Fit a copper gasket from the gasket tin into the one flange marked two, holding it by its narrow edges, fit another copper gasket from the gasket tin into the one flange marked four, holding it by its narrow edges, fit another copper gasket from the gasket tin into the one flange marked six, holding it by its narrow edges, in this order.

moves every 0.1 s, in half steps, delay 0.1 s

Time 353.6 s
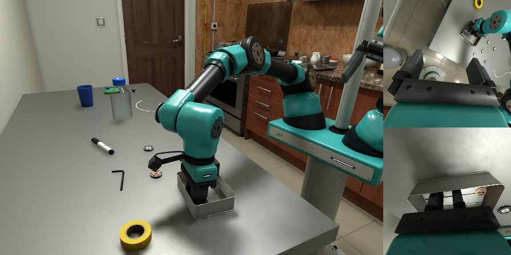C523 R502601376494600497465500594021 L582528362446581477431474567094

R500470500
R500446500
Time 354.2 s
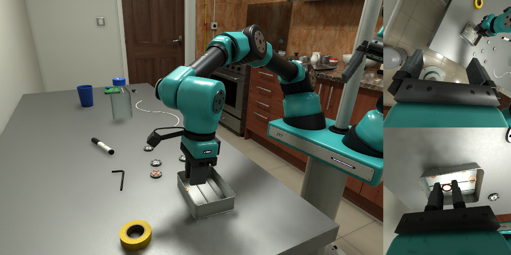C523 R501585378491599494465503594021 L582528362446581477431474567094

R464472560477500519500
R454488577478500522500
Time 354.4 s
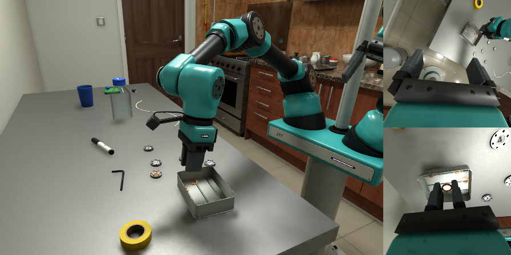C523 R499581381487598488465507593021 L582528362446581477431473567094

R449496588480500521500
R447498592488500516500
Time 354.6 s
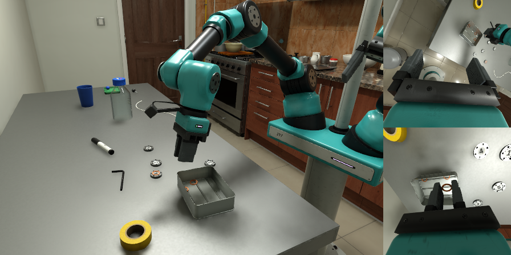C523 R493580392477595478464513592021 L582528362446581477431473567094

R447500592496500511500
R446502589501502505500
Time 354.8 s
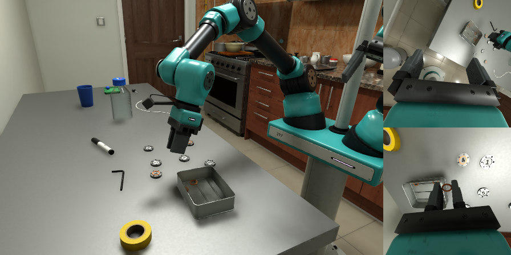C523 R487579402472592474463514592021 L582528362446581477431473567094

R445506591507502500500
R445518591512500491500
